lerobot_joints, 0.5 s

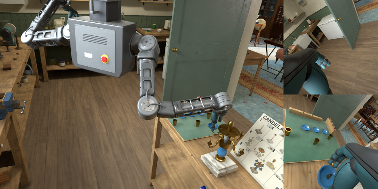R joints -45 14 76 107 78 -82 -61, 91 -649 202, -3 -3 -100, 100 6 -3, 67, tips 15 6 125, 24 87 125, 6 87 125, -10 40 65. L joints -35 69 84 124 90 -102 13, 325 501 572, 0 0 -100, -100 0 0, 96, tips 15 12 123, 21 -106 124, 4 -106 125, -13 -107 122. Torso joints 564. Base. Camera -964 -666 861, 81 36 -46, 43 -90 6
{"right_j1.pos": -45.4, "right_j2.pos": 14.1, "right_j3.pos": 75.7, "right_j4.pos": 106.6, "right_j5.pos": 78.2, "right_j6.pos": -81.8, "right_j7.pos": -61.1, "right_grip.pos": 70, "right_thumb_x.pos": 15.1, "right_thumb_y.pos": 5.5, "right_thumb_z.pos": 124.8, "right_index_x.pos": 24.0, "right_index_y.pos": 87.4, "right_index_z.pos": 125.4, "right_middle_x.pos": 6.1, "right_middle_y.pos": 87.5, "right_middle_z.pos": 125.3, "right_ring_x.pos": -10.0, "right_ring_y.pos": 40.0, "right_ring_z.pos": 64.7, "left_j1.pos": -35.4, "left_j2.pos": 68.7, "left_j3.pos": 83.7, "left_j4.pos": 123.6, "left_j5.pos": 90.3, "left_j6.pos": -102.0, "left_j7.pos": 12.7, "left_grip.pos": 100, "left_thumb_x.pos": 15.0, "left_thumb_y.pos": 12.0, "left_thumb_z.pos": 123.1, "left_index_x.pos": 21.1, "left_index_y.pos": -105.7, "left_index_z.pos": 124.2, "left_middle_x.pos": 4.0, "left_middle_y.pos": -106.2, "left_middle_z.pos": 125.3, "left_ring_x.pos": -12.6, "left_ring_y.pos": -106.9, "left_ring_z.pos": 121.5, "t1.pos": 563.8, "forward.pos": 0.0, "left.pos": 0.0, "turn_left.pos": 0.0}

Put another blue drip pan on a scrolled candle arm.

{"right_j1.pos": -44.4, "right_j2.pos": 13.6, "right_j3.pos": 72.7, "right_j4.pos": 116.6, "right_j5.pos": 74.9, "right_j6.pos": -81.5, "right_j7.pos": -50.6, "right_grip.pos": 69, "right_thumb_x.pos": 14.9, "right_thumb_y.pos": 6.5, "right_thumb_z.pos": 124.8, "right_index_x.pos": 24.0, "right_index_y.pos": 87.8, "right_index_z.pos": 125.3, "right_middle_x.pos": 6.1, "right_middle_y.pos": 87.7, "right_middle_z.pos": 125.3, "right_ring_x.pos": -10.0, "right_ring_y.pos": 40.0, "right_ring_z.pos": 65.1, "left_j1.pos": -35.4, "left_j2.pos": 68.8, "left_j3.pos": 83.7, "left_j4.pos": 123.6, "left_j5.pos": 90.3, "left_j6.pos": -102.0, "left_j7.pos": 12.7, "left_grip.pos": 100, "left_thumb_x.pos": 15.0, "left_thumb_y.pos": 11.9, "left_thumb_z.pos": 123.1, "left_index_x.pos": 21.1, "left_index_y.pos": -105.6, "left_index_z.pos": 124.2, "left_middle_x.pos": 4.0, "left_middle_y.pos": -106.2, "left_middle_z.pos": 125.3, "left_ring_x.pos": -12.6, "left_ring_y.pos": -106.9, "left_ring_z.pos": 121.5, "t1.pos": 563.8, "forward.pos": 0.0, "left.pos": 0.0, "turn_left.pos": 0.0}
